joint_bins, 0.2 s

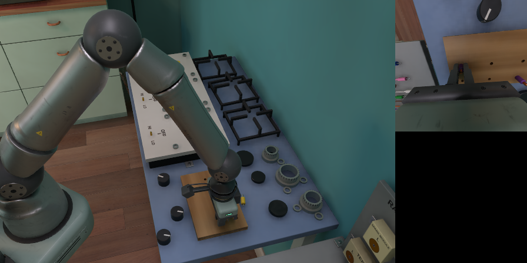R joints 44 37 -17 116 20 30 -28, 286 -387 32, 0 0 -100, 73 68 0, 11. Torso joints 558. Base. Camera -192 -582 854, 63 35 -69, 48 -88 0

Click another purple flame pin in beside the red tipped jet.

127 125 127 128 127 131 129 1 128 128 128 128
